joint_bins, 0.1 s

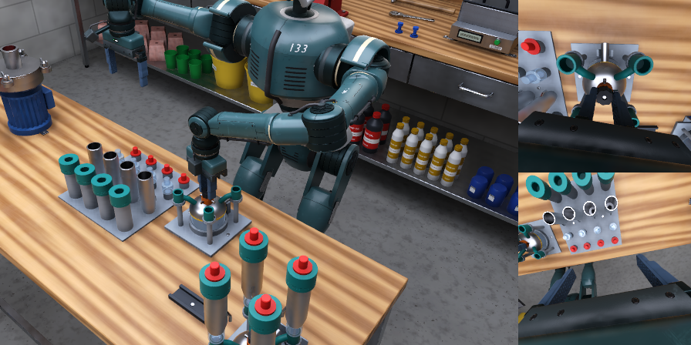R joints 108 77 -82 120 -73 110 -134, 340 -337 319, 0 0 -100, 0 -100 0, 110. L joints 94 12 -106 99 -88 75 72, 399 -8 119, 0 0 -100, 24 97 0, 27. Torso joints 383. Base. Camera 1140 658 949, -65 -45 -61, -59 81 4

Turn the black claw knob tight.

128 128 128 128 128 128 128 255 127 129 129 128 127 128 85 54 128 128 128 128
